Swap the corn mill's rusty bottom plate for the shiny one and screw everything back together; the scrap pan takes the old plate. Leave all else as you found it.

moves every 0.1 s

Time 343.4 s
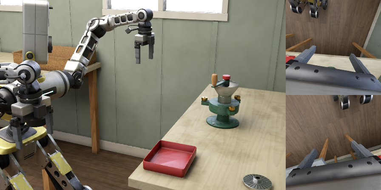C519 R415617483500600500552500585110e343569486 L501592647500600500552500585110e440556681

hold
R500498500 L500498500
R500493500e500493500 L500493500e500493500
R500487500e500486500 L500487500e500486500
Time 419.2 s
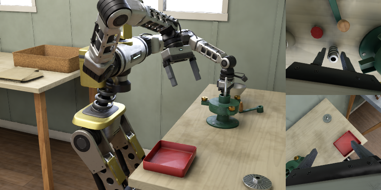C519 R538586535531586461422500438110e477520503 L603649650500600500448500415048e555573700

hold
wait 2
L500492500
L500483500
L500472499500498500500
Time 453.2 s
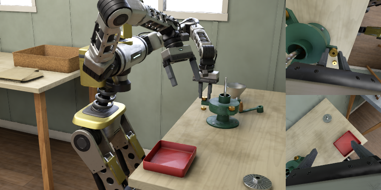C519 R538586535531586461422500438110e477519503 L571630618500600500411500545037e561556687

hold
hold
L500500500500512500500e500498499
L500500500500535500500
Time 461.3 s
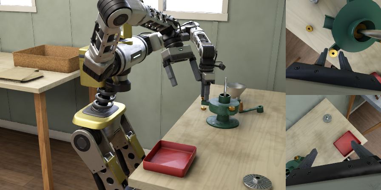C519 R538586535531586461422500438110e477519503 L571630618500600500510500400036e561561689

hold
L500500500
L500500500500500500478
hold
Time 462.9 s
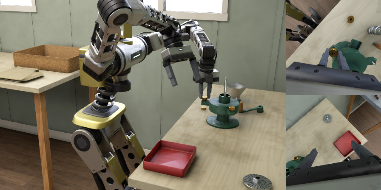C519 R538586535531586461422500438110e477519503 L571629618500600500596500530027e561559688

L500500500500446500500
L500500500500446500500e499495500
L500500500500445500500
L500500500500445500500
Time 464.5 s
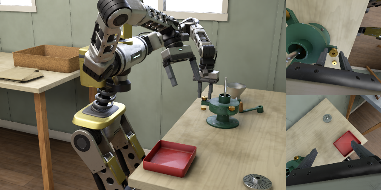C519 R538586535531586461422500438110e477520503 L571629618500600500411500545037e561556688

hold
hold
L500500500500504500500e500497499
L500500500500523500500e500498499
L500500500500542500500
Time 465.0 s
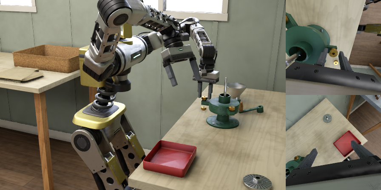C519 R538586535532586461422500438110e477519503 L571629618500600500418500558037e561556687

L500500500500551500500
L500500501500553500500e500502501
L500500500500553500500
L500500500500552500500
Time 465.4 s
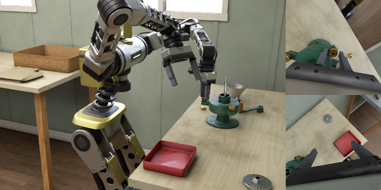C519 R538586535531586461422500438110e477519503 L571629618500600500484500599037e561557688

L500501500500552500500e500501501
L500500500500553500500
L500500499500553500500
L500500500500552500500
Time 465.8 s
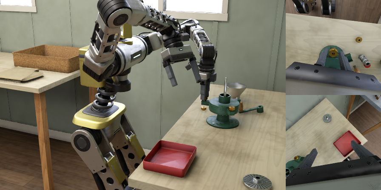C519 R538586535531586461422500438110e477519503 L571629618500600500560500580037e561559688

L500500501500552500500e500501499
L500500500500553500500
L500500499500553500500
L500500500500552500500e500501500
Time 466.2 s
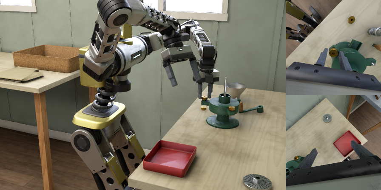C519 R538586535531586461422500438110e477519503 L571629618500600500599500512037e561560688

L500500501500552500500
L500500500500553500500
L500500500500553500500e500501501
L501500500500553500500
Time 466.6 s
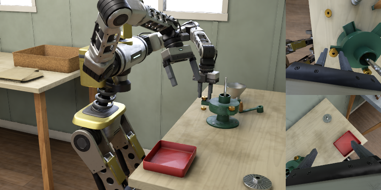C519 R538586535531586461422500438110e477520503 L571629618500600500578500437037e561560689

L500500500500553500500
L500500500500552500500e500500501
L500500500500552500500
L500500500500553500500
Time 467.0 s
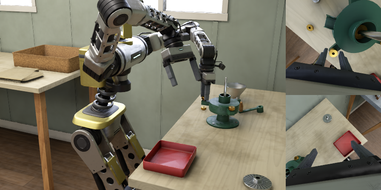C519 R538586535532586461422500438110e477519503 L571629618500600500509500400037e561561689

L500500500500553500500e500502501
L500500500499552500500
L500500500500552500500
L500500500500549500500e500500501
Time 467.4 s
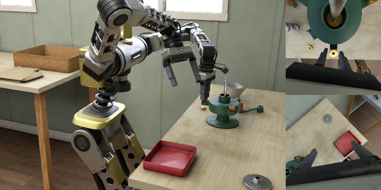C519 R538586535531586461422500438110e477520503 L571629618500600500434500425037e561563689

L500500500500531500500
hold
hold
L500500500500500500477
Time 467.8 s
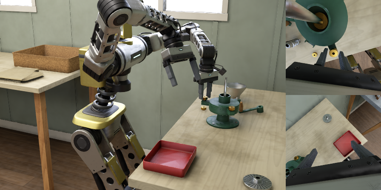C519 R538586535531586461422500438110e477519503 L571629618500600500416500445037e561562689

hold
L500500500
hold
L500500500500496500500
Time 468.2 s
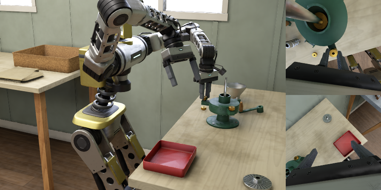C519 R538586535531586461422500438110e477519503 L571629618500600500417500445025e561562689

L500500500500477500500
L500500500500456500500
L500500500500448500500e500497499
L500500500500446500500
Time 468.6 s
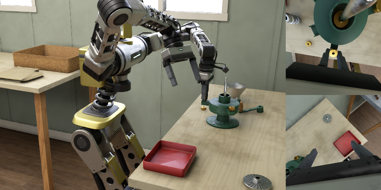C519 R538586535531586461422500438110e477519503 L571629618500600500457500410025e561562689

L500500500500446500500
L500500500500446500500e500497498
L500500500500446500500
L500500500500446500500
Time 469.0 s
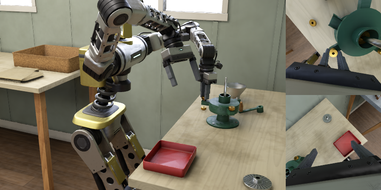C519 R538586535531586461422500438110e477519503 L571629618500600500547500412025e561561689

L500500500500446500500e500498498
L500500500500446500500
L500500500500446500500e499495500
L500500500500446500500
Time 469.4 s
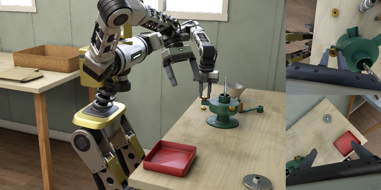C519 R538586535531586461422500438110e477519503 L571629618500600500597500474025e561560688

L500500500500446500500
L500500500500446500500
L500500500500445500500e500496498
L500500500500445500500
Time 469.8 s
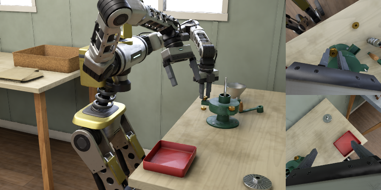C519 R538586535532586461422500438110e477519503 L571629618500600500584500554025e561559688

L500500500500446500500
L500500500500446500500e500498498
L500500500500446500500
L500500500500446500500e499495500
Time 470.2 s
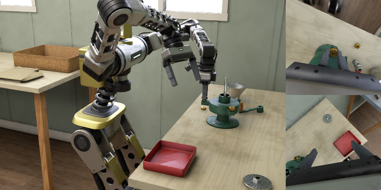C519 R538586535531586461422500438110e477519503 L571629618500600500527500596025e561558688

L500500500500446500500
L500500500500446500500
L500500500500446500500e500497499
L500500500500446500500
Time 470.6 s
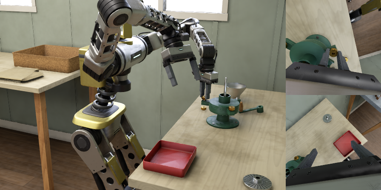C519 R538586535532586461422500438110e477519503 L571629618500600500439500579025e561556688

L500500500500446500500
L500500500500450500500e499496499
L500498500500469500500
L500496500500489500500
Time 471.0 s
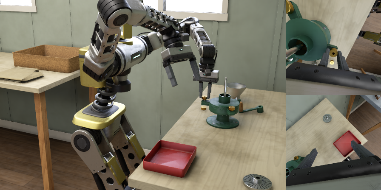C519 R538586535531586461422500438110e477520503 L571629618500600500405500533025e560555687

hold
hold
hold
L500492500500502500500
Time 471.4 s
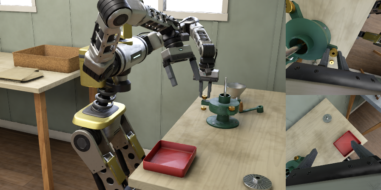C519 R538586535531586461422500438110e477520503 L571628618500600500405500533025e560555687

L499484499500506500500
L495481494500519500500
L491483488500532500500
L489492485500540500500e505494487
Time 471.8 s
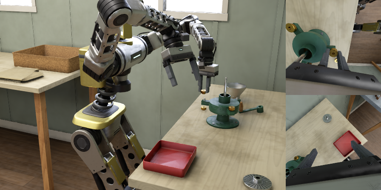C519 R538586535531586461422500438110e477520503 L568620615500600500423500564025e560553686

L488503485500545500500e507498485
L489510486500546500500e508503485
L490512486500546500500e508506485
L490512487500547500500e508507486
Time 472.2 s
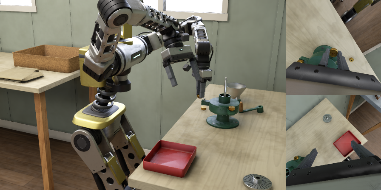C519 R538586535531586461422500438110e477519503 L564624609500600500474500597025e564553680

L490513488500547500500e507506486
L490514488500546500500
L491514488500546500500
L491514488500547500500
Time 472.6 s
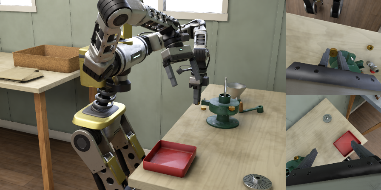C519 R538586535531586461422500438110e477520503 L559630604500600500544500590025e567557673

L491515489500547500500e506507486
L492515490499547500500e504505486
L492515490500546500500
L492516490500546500500
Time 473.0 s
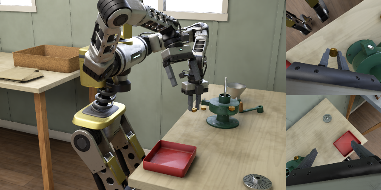C519 R538586535531586461422500438110e477520503 L555638598500600500595500530025e569560666

L493516490500547500500
L493518491500546500500
L494520492500543500500e503509485
L495524494499535500500e502510486
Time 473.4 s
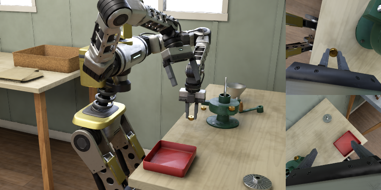C519 R538586535531586461422500438110e477520503 L552646594500600500593500464025e571565660

L497525496499525500500
L499520499500514500500
L500513500
L500506500
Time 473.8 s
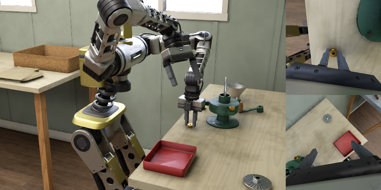C519 R538586535531586461422500438110e477519503 L552654594500600500585500448025e572570657

L500501500500500500500
hold
hold
L500501501500500500517
hold
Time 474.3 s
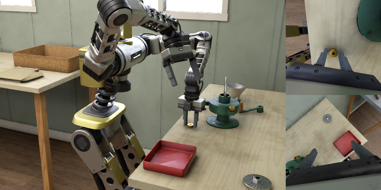C519 R538586535531586461422500438110e477520503 L552654594500600500585500448037e572570657

L500500500
hold
hold
L500500500
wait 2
L500492500
L501482500500503500500
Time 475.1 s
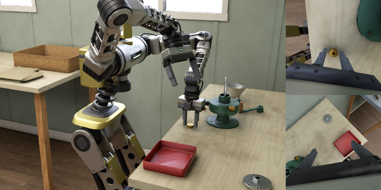C519 R538586535531586461422500438110e477520503 L552654594500600500585500448042e572569657

L507469499500512500500
L515459497500522500500
L525458495500534500500
L533461494500543500500e496483506
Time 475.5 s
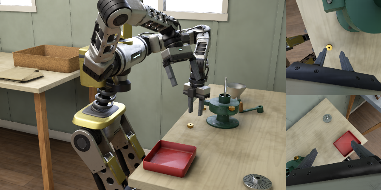C519 R538586535531586461422500438110e477519503 L558637593500600500564500423042e570561661

L538465493500547500500e497487502
L541468492500548500500e499493498
L543473492501549500500e500497495
L545478492500548499500e501500489
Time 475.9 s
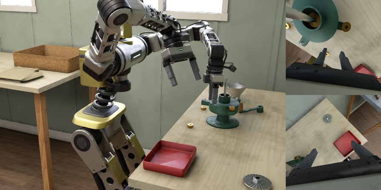C519 R538586535532586461422500438110e477519503 L576622590499600500497500400042e570557661

L544487491500544499500e502504487
L540498492500538500500e503508484
L528515495500528500500e503512488
L514528498500518499500
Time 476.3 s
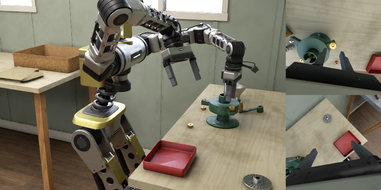C519 R538586535531586461422500438110e477519503 L593621586499600500444500417042e571561655

L505526499500509499500
L501517500
L500509500
L500505500500500500472
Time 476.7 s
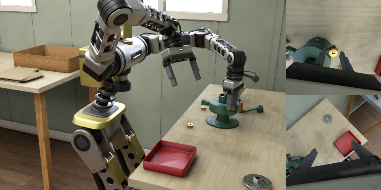C519 R538586535531586461422500438110e477519503 L594630586500600500438500422042e571565654

hold
hold
hold
hold
hold
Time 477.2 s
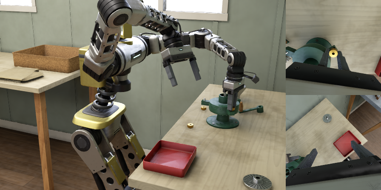C519 R538586535531586461422500438110e477519503 L594630586500600500437500422026e571565654

L500500500500477499500
L500500500500454499500e499495501
L500500500500446500500
L500500500500446500500
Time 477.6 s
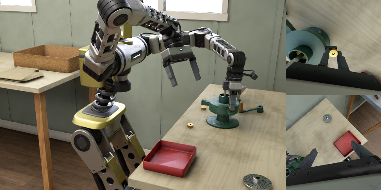C519 R538586535531586461422500438110e477519503 L594630586500600500488500401025e571564654

L500500500500446500500e499495500
L500500500500445500500
L500500500500445500500
L500500500500446500500e499494499
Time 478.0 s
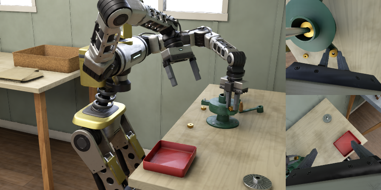C519 R538586535531586461422500438110e477519503 L594630586500600500573500431025e571563653

L500500500500446500500
L500500500500446500500
L500500500500446500500e499494498
L500500500500445500500
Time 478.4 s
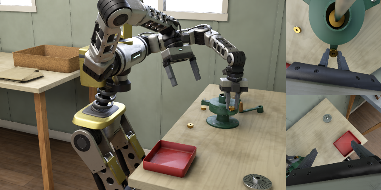C519 R538586535531586461422500438110e477519503 L594630586500600500600500507025e571560653

L500500500500445500500
L500500500500446500500e499494498
L500500500500446500500
L500500500500446500500
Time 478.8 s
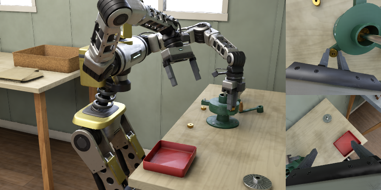C519 R538586535531586461422500438110e477519503 L594630586500600500562500578025e570558652

L500500500500445500500e498492497
L500500500500445500500
L500500500500446500500
L500500500500446500500e498493496
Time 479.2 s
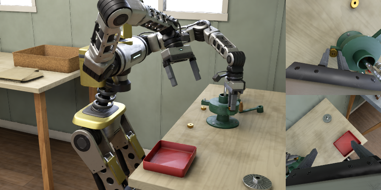C519 R538586535531586461422500438110e477519503 L594630586500600500484500599025e570555651

L500500500500446500500
L500500500500446500500
L500500500500445500500e497490495
L500500500500445500500
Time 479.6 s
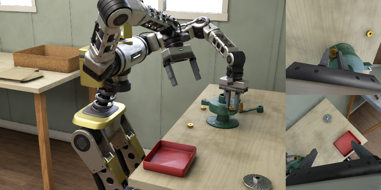C519 R538586535532586461422500438110e477519503 L594630586500600500416500554025e568552650

L500500500500446500500
L500500500500450500500e497492496
L500500500500469500500
L500500500500489500500
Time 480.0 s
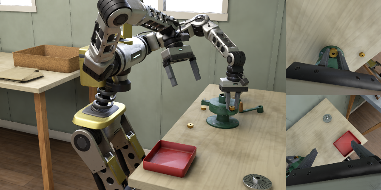C519 R538586535531586461422500438110e477519503 L594630586500600500400500499025e567549648

hold
hold
L500500500500500500511
hold
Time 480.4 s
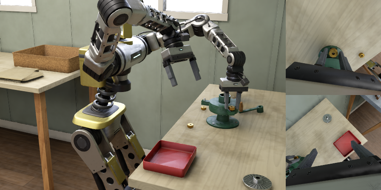C519 R538586535531586461422500438110e477519503 L594630586500600500400500498036e567549648

L500500500500504500500
L500500500500522500500
L500500500500541500500
L500500501500550500500e502506505
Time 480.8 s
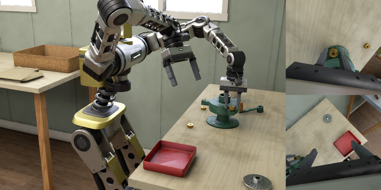C519 R538586535531586461422500438110e477519503 L594630586500600500408500540036e568551649

L500500500500551501500
L500499500500551500500
L500500500500551500500e502506503
L500500500500551500500
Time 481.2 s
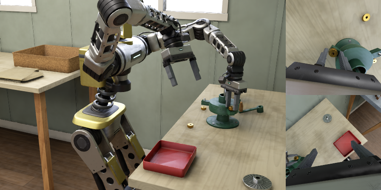C519 R538586535532586461422500438110e477519503 L594630586500600500463500593036e569554651

L500500500500551500500
L500501500500551500500e501505503
L500500500500552500500
L500500500500552500500
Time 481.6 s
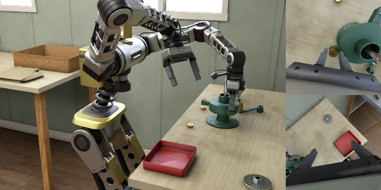C519 R538586535531586461422500438110e477519503 L594630586500600500540500592036e570556652

L500500500500551500500e501504501
L501500500500551500500
L500500500500551500500
L500501500500551500500
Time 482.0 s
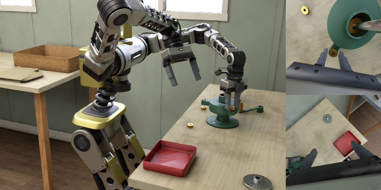C519 R538586535531586461422500438110e477519503 L594630586500600500593500537036e570559653

L500500500500548500500e501504500
L500500500500529500500
L500500500500510500500
hold
